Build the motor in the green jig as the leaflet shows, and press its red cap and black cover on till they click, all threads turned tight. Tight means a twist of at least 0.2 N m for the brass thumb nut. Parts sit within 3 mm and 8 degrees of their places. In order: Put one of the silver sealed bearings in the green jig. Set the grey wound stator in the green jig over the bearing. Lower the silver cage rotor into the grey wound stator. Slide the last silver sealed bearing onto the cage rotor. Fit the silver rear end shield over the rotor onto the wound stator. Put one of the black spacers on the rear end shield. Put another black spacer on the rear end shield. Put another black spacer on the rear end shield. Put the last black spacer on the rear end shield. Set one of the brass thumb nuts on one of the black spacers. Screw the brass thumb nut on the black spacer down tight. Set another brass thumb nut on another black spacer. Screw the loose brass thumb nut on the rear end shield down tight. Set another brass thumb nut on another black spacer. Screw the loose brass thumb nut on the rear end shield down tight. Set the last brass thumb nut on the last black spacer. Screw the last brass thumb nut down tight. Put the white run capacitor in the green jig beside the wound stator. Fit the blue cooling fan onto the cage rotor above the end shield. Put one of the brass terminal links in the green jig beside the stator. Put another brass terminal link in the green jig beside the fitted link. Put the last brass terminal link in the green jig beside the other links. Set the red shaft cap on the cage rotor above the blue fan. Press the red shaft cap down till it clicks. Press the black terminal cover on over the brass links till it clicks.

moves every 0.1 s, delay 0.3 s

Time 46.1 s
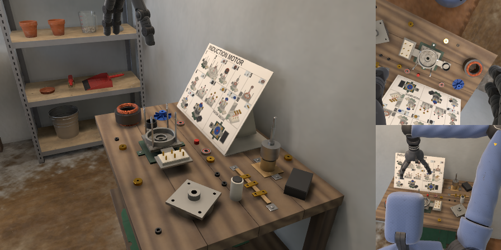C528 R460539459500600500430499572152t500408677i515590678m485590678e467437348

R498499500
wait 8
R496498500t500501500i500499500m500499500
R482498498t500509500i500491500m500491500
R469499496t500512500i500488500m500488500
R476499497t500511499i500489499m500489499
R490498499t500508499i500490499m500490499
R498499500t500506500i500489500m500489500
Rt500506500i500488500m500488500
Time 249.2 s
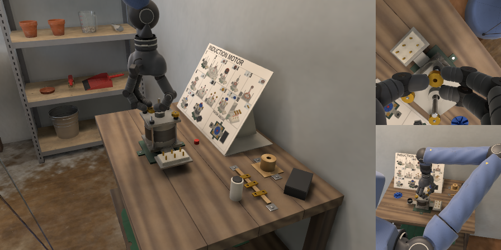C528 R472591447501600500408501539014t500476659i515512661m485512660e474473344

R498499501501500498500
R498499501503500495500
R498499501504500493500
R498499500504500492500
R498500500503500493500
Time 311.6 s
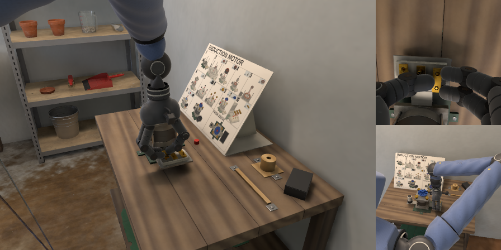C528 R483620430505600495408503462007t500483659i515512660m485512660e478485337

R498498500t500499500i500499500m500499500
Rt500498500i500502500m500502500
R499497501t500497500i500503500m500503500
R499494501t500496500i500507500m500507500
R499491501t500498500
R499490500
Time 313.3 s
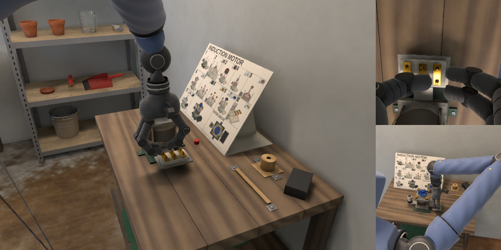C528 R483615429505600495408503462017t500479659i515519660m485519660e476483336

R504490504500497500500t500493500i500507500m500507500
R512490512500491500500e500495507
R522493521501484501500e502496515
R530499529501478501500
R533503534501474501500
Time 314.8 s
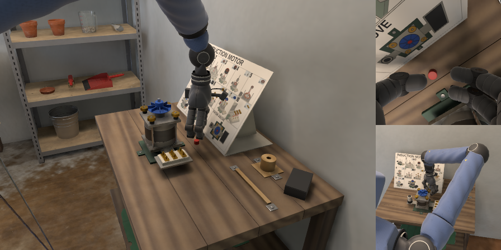C528 R510622467499600500473499404031t500472659i515526661m485526661e482485372

R499499501
hold
hold
hold
hold
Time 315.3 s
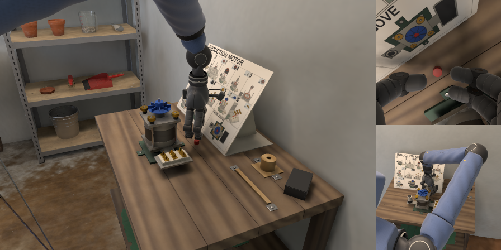C528 R509623468500600500474500403031t500472659i515526661m485526661e482486374

R499498501
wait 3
R499505501t500508500i500494500m500494500
R499512502
R499517502
R499519501t500503499i500494499m500494499
R498514501i500494500m500494500
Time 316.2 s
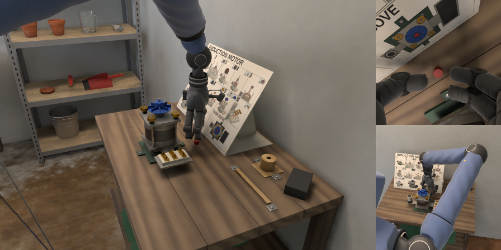C528 R509625469500600500474500403025t500476659i515523661m485523661e483487375

R498508501t500502500i500495500m500495500
R498503500t500503500i500495500m500495500
Rt500504500i500495500m500495500
Rt500504500i500495500m500495500
Rt500499500i500495500m500500499
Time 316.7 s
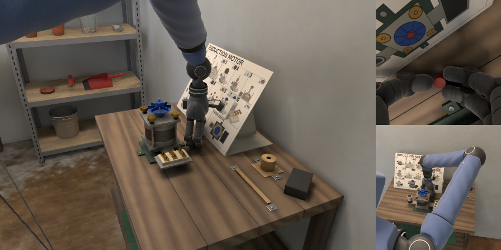C528 R509633469500600500474500403011t500481659i515515660m485515660e485493376

Rt500501499i500499499m500498499
R499499501t500503497i500499498m500497498
Rt500503498i500500499m500498499
Rt500503499i500499499m500498499
R499497500i500498499
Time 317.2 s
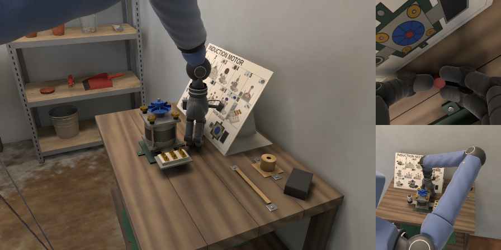C528 R509633469500600500474500403007t500482659i515511661m485513660e485493376

R500490499
R502481498e496489499
R504466496
R504451494
R500442492
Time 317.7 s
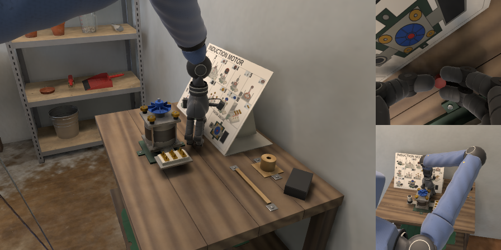C528 R509630469500600501474501403006t500483659i515512660m485512660e484492376

R493440491m500497499
R481442492499502501500t500503499e483466486
R470446492499504501500t500503498i500497499
R459454494499505500500
R451464495499506501500
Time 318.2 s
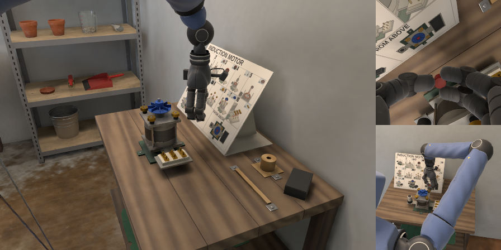C528 R508602464501600501473501404006t500483659i515512660m485512660e478476368

R452477496499506501500e491487488
R458487496499506501500e494491491
R469496497
R481500498
R491501499500501501500t500503499i500498499
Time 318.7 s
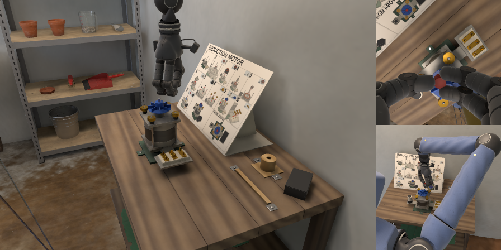C528 R486583460501600500464501407005t500484658i515511660m485512660e469462358

Rt500502499
hold
hold
Rm500498499
hold
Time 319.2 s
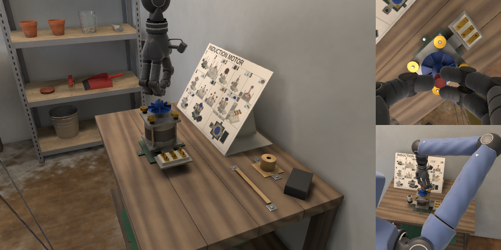C528 R479583459500600500461500408005t500484658i515511660m485512660e469461356

R498500501
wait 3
R499500501
R499502502
R498504502
R498504501
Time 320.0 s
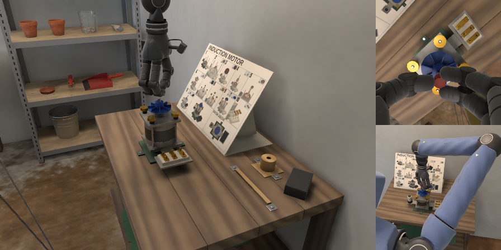C528 R479583459500600500461500408006t500483658i515511660m485512660e469461356

R499504500
R499504500
R498504501
R498504501
R498504501
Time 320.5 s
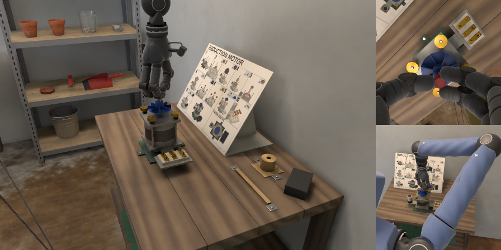C528 R479585460500600500461500408006t500483658i515511660m485512660e470463357

R499503500
R499502500
hold
hold
hold
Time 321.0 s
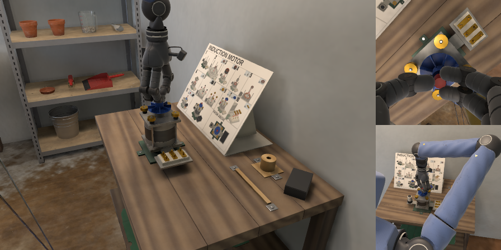C528 R479588460500600500461500408006t500483658i515511660m485512660e471464357

Rt500501499i500499499m500499499
R499498501t500501500i500499500m500499500
Rt500499500i500501500m500501500
R498497501t500497500i500503500m500503500
R498495501t500496500i500504500m500504500
R499492500t500493500i500510500m500509500
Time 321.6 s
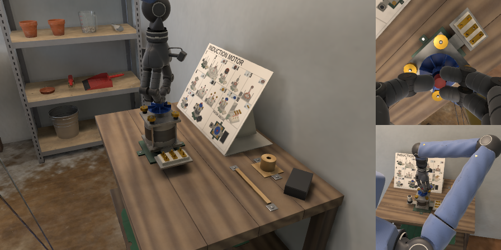C528 R479589460500600500461500408006t500483659i515511660m485512660e471465357

R498490499t500496500
R497489497
R493493489e495495489
R489497483
R492501488
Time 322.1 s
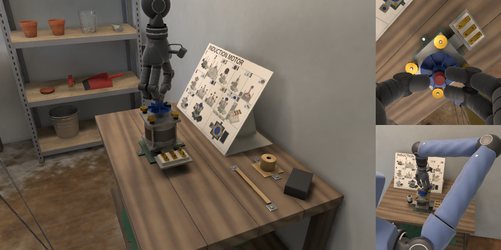C528 R479586459500600500461500408021t500476659i515520660m485520661e470463357

R497504496
R499505501
R499504503
R499504502
R499506501
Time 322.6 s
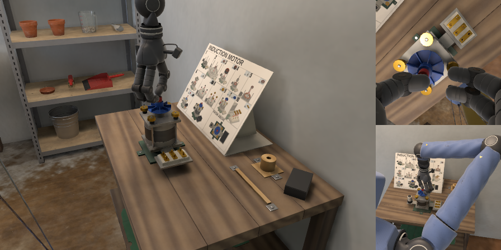C528 R476585454500600500461500408023t500476659i515522660m485522661e469462351

R499507501
R499508502t500497504
R499508501t500496505
Rt500495506
Rt500494507
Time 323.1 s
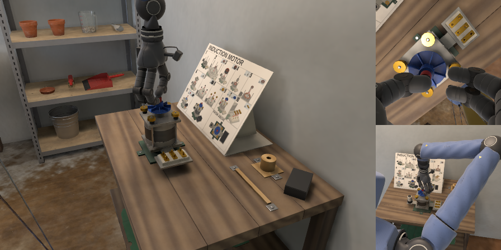C528 R476587454500600501461501408021t500479655i515522660m485522661e469463352

Rt500493508
Rt500492508
R498506500t500492509
Rt500491509
Rt500491509
R498506500t500490509
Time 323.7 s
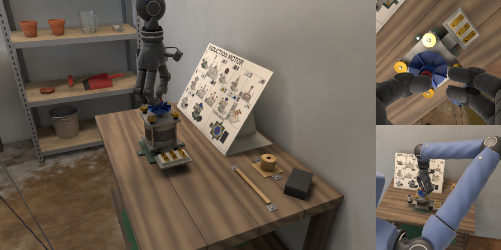C528 R476587455501600502461502408020t500479655i515522660m485522661e470464351

R498502500t500490509
R499498500t500490509
R499494501t500491507
R499491502
R499493501t500494502
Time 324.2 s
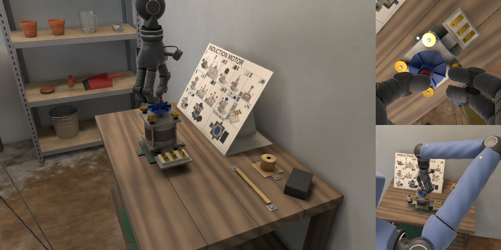C528 R476586455500600502461502408023t500477659i515522660m485522661e469463351

Rt500502497
Rt500507494
R498499501t500507494
R498498501t500500496i500504499m500504499
R500495500t500489499i500513500m500513500
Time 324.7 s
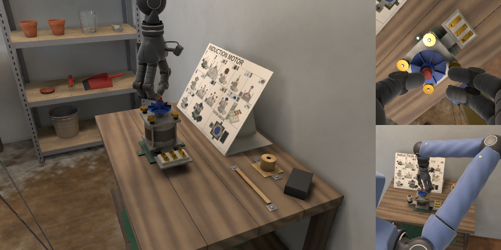C528 R476583455500600500461500408031t500469665i515522660m485522661e468462351

R505492498t500486507i500520513m500520513
R517495493t500478517i500524518m500524518
R530500487500501500500t500475515i500526514m500526514e501504490
R542507481500502500500t500476510i500519506m500519506e503508488
R549511477500503499500t500485503i500512501m500512501e505513488
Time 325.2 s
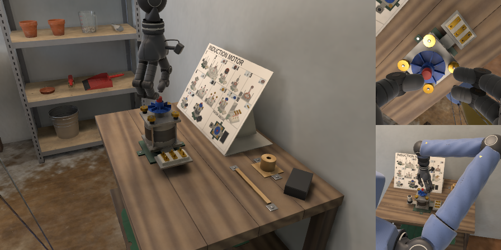C528 R477582454500600500461500408046t500466661i515534664m485534664e468461351

R552514476500503499500i500506500e507516489
R552515477500502499500e508516492
R552515477500502499500
R551516477499503499500
R551517477
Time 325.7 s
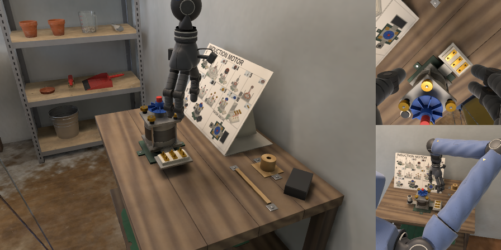C528 R502586443499600500458500409104t500436677i515562678m485562678e469466344

R552517477500502498500
R552518477500503498500e514530498
R551518477500503498500e515531502
R551519477500502499500e513525509
R551518478500502499500e513523514
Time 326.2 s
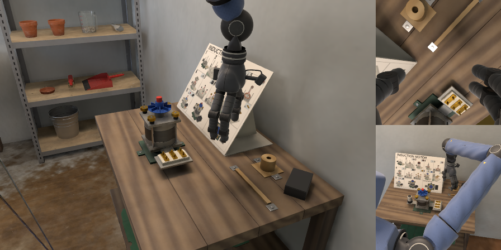C528 R531596430499600500454500411104t500435677i515563678m485562678e474475343

R550519479499503498500e514527517
R549519479e515535515
R543518482500502498500e514534515
R534515485e511526517
R522510491
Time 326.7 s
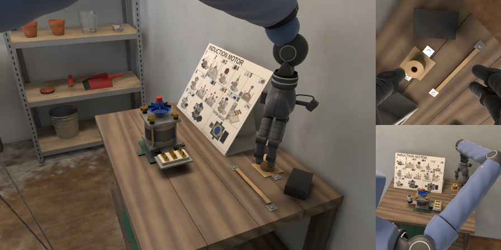C528 R560607417498600500450499414104t500435677i515563678m485562678e481489348

R511506496
R504501499
R500499500499501499500
hold
hold
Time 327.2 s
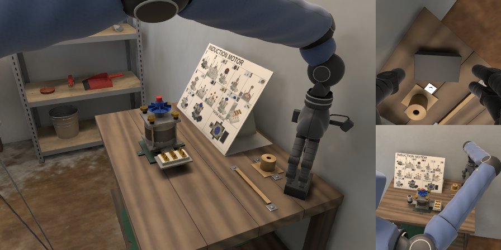C528 R577616410499600500448500415104t500435677i515563678m485562678e486499354

R498506502
R497514502500501500500
R498520501
R499520501
R498516501
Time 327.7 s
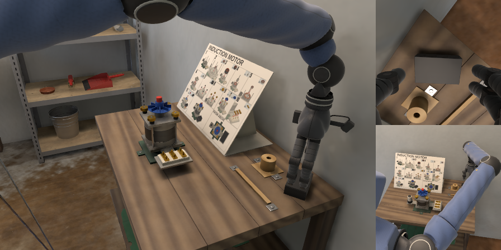C528 R578617410500600500447500415104t500435677i515563678m485562678e486500355

R497509501e504516501
R498502501
hold
hold
hold
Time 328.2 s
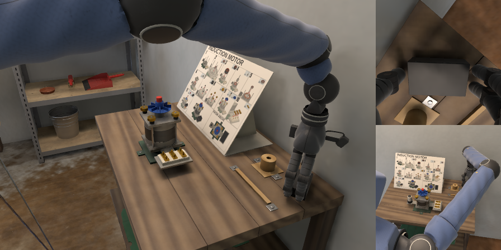C528 R577627410500600500447500415104t500435677i515563678m485562678e488507354

hold
R499498500
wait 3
Rt500510500i500491500m500491500
Rt500514500i500487500m500488500
Ri500487500m500488500
Rt500501500i500488496m500498500
Rt500498500i500498500m500497500
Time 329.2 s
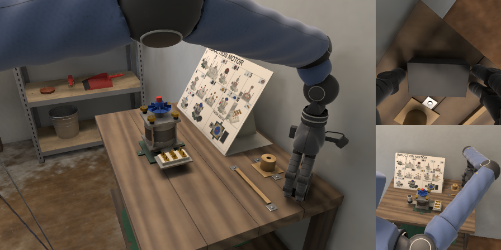C528 R577627410500600500447500416101t500437677i515561678m485561678e488507354

Rt500504500i500496501m500494500
Rt500511500i500495502m500491500
Rm500493500
R498498500t500513499i500490499m500489499
hold
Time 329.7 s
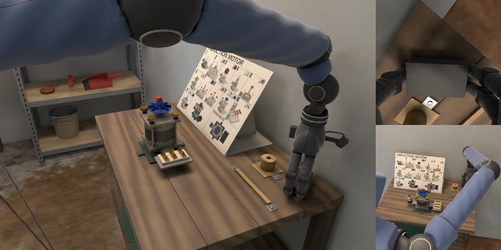C528 R577627410500600500447500416089t500441677i515553677m485553678e488507354

hold
hold
R498491501
R496483501500501500500
R488473503500503500500
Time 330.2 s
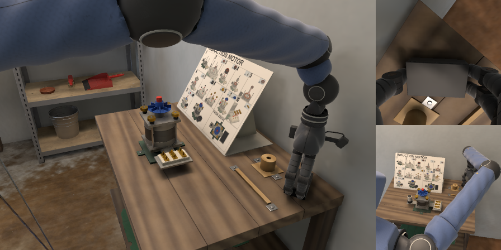C528 R577627410500600500447500416086t500443677i515552678m485552678e488507354

R477467506500504500500
R464467509500507500500
R453473512500509500500
R447480514500510501500
R446485515500511501500e493492481
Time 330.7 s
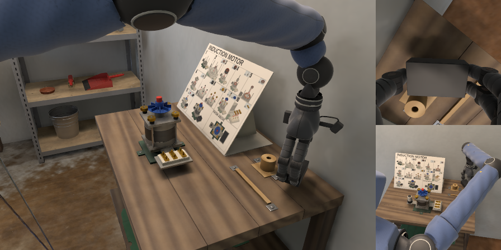C528 R570615412500600500442500418086t500443677i515552678m485552678e485501349

R444490515500511501500e493494482
R443492516500511501500e494497483
R443495515500511501500e493489490
R443496515500511501500e493485495
R442498515500511502500e496494495
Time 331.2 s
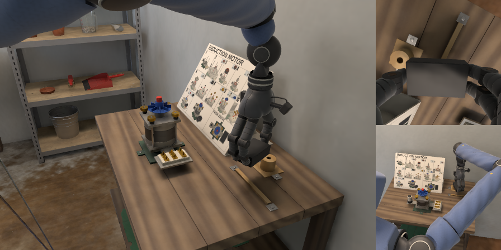C528 R541607419501600500427501432086t500443677i515552678m485552678e480493334

R443500516500511502500e499502495
R444503515500511501500e501504497
R446503514500511501500e502504500
R453504513500509502500e502503501
R462505511500507502500
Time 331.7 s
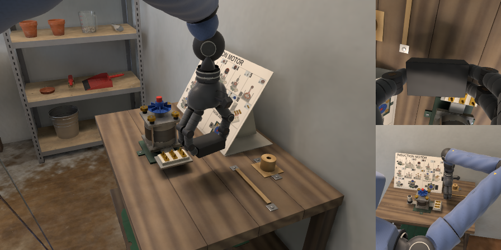C528 R510606427502600500414501449086t500443677i515552678m485552678e476488329

R474504507500505501500
R485503504500503501500
R493502502
R497500502
hold
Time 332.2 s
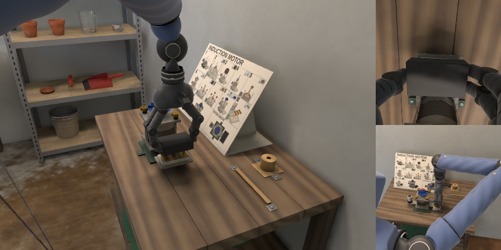C528 R490608432501600500408501461086t500443677i515552678m485552678e477489330

hold
hold
R498501501499500500500
R498503501
R499504502499500499500
R499504501
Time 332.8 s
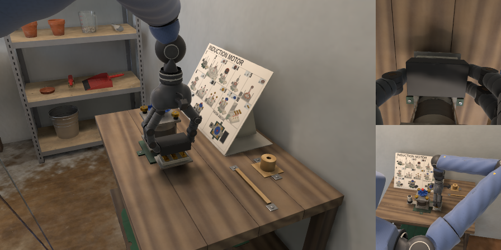C528 R489609432500600500408500462086t500443677i515552678m485552678e477489331

R498504500
R498503500
R498503501
R499504501
R499504501
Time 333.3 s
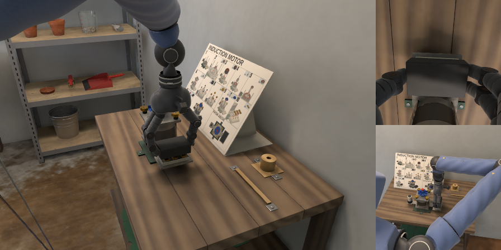C528 R489612432501600498408500462086t500443677i515552678m485552678e478491332

R499503501
R499503501
R499504500
R498504500
R498503500
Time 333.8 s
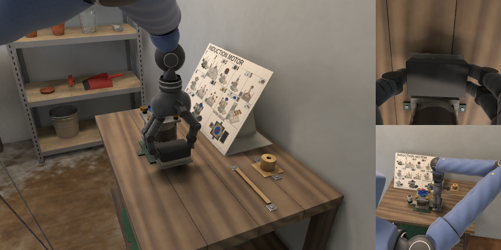C528 R489615432501600498408500462086t500443677i515552678m485552678e479492333

R498503501
R498504501
R499502500
hold
hold
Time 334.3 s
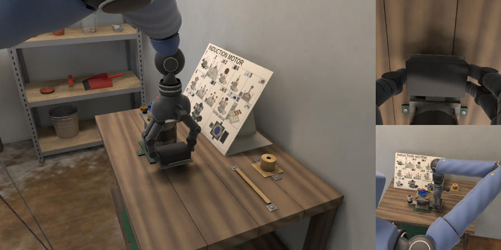C528 R489617432501600498408500462086t500443677i515551678m485552678e480494333

hold
Rt500522498i500485499m500484499
Rt500533495i500477497m500476497
R498501501t500533495i500476497m500475497
R498502501t500534494i500475497m500474496
R498503500
R498504500
R498505500
R498507500
hold
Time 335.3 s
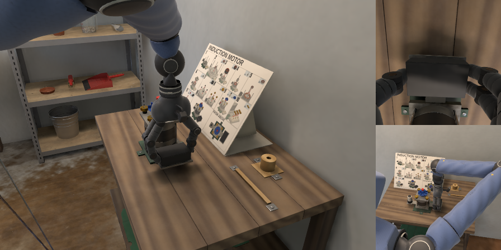C528 R489618432501600499408501462085t500444676i515551678m485551678e480495333

Rt500533495i500473496m500473496
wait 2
R498505500t500517499i500487499m500486499
Rt500501500i500500501m500500501
Rt500499500i500502500m500502500
R498503501t500498500i500503500m500503500
R498494501t500498500i500504500m500504500e499497500
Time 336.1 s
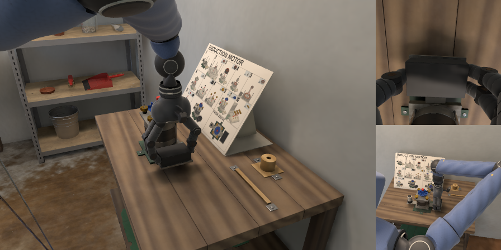C528 R489618432501600499408501462086t500443676i515551677m485551678e480495333

R498486500t500493500i500509500m500509500e496490498
R498482500t500492500i500509500e496491497
R499483501t500497501m500506500
R500489501
hold
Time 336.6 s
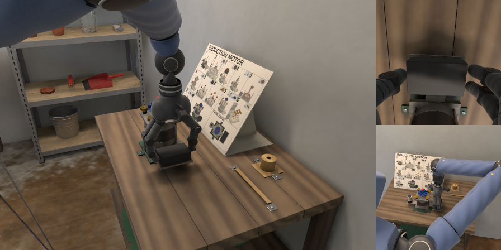C528 R489616432501600498408500462099t500437676i515558678m485559678e480493333

R499499501t500501500
Rt500501500
R498497501
R498491501
R498483500
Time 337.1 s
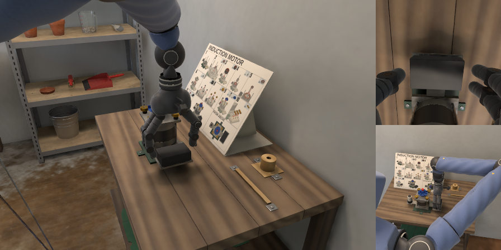C528 R489613432501600498408500462104t500436677i515562678m485562678e479491333

R495471498500503500500
R489459495500506500500e488480488
R480452490500511500500e484477482
R473452486500516501500e482479477
R468456483500519501500e481483474
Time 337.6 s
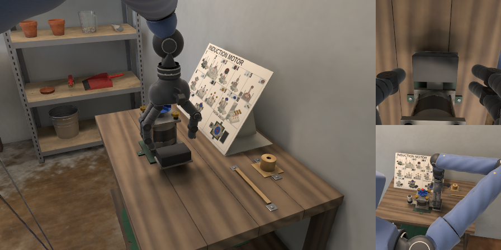C528 R488603431501600499406500465104t500436677i515562678m485562678e477488331

R466461482500520501500e480484473
R469469483500518501500e477477478
R474477487500515501500e474470484
R481487491500511501500e479476490
R488495495500507501500e488488493
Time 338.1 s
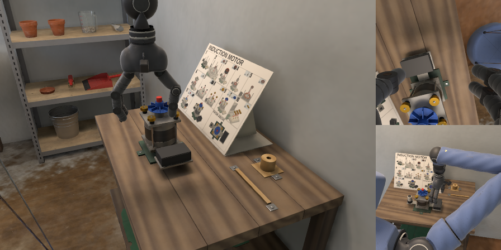C528 R473580422501600500400501496104t500436677i515562678m485562678e466475318

R495499498
hold
hold
R498498501
hold
